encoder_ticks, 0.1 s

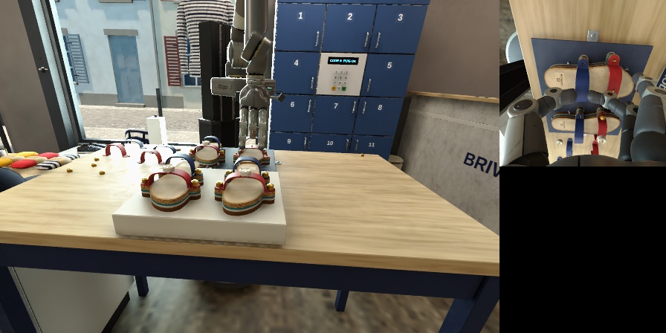R joints 32 28 -5 129 -2 28 1, 382 -241 90, -1 0 -100, 66 -75 -1, 16, tips 0 -22 158, 30 95 176, 0 17 160, -30 94 176. Torso joints 853. Base. Camera 932 -823 284, -65 67 -36, 71 70 3
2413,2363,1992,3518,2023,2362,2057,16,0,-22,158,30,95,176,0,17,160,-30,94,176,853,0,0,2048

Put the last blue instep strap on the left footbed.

2428,2370,2009,3519,2008,2350,2076,1,0,-17,156,30,95,176,0,10,157,-30,94,176,852,0,0,2048
